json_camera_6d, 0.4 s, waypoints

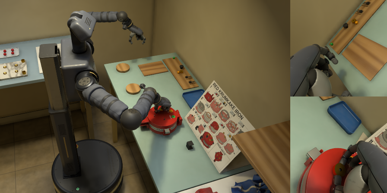R 96 88 1757, -4 75 66, 84 -33 43, 10, tips 17 30 106, 18 65 107, 7 45 63, -10 43 56, -22 42 51. L -56 -381 2119, -3 75 66, -100 0 -5, 42, tips 15 -7 118, 15 -86 120, 7 -43 74, -10 -40 66, -21 -39 59. Base. Camera 1295, 4 -75 -66
{"right": {"position": [0.096, 0.088, 1.757], "rotation": [-0.545, -0.570, 0.615, 0.837, -0.333, 0.433], "gripper": 0.010, "thumb": [0.017, 0.030, 0.106], "index": [0.018, 0.065, 0.107], "middle": [0.007, 0.045, 0.063], "ring": [-0.010, 0.043, 0.056], "little": [-0.022, 0.042, 0.051]}, "left": {"position": [-0.056, -0.381, 2.119], "rotation": [0.035, 0.661, -0.750, -0.999, -0.003, -0.049], "gripper": 0.042, "thumb": [0.015, -0.007, 0.118], "index": [0.015, -0.086, 0.120], "middle": [0.007, -0.043, 0.074], "ring": [-0.010, -0.040, 0.066], "little": [-0.021, -0.039, 0.059]}, "base": [0.000, 0.000, 0.000]}

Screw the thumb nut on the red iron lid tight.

{"right": {"position": [0.096, 0.088, 1.757], "rotation": [-0.013, -0.662, 0.749, 0.999, 0.017, 0.033], "gripper": 0.000, "thumb": [0.021, 0.056, 0.091], "index": [0.023, 0.040, 0.091], "middle": [0.007, 0.045, 0.063], "ring": [-0.010, 0.044, 0.056], "little": [-0.021, 0.042, 0.050]}, "left": {"position": [-0.055, -0.381, 2.119], "rotation": [0.035, 0.661, -0.750, -0.999, -0.003, -0.049], "gripper": 0.042, "thumb": [0.015, -0.007, 0.118], "index": [0.015, -0.086, 0.120], "middle": [0.007, -0.043, 0.074], "ring": [-0.010, -0.040, 0.065], "little": [-0.021, -0.039, 0.059]}, "base": [0.000, 0.000, -0.001]}
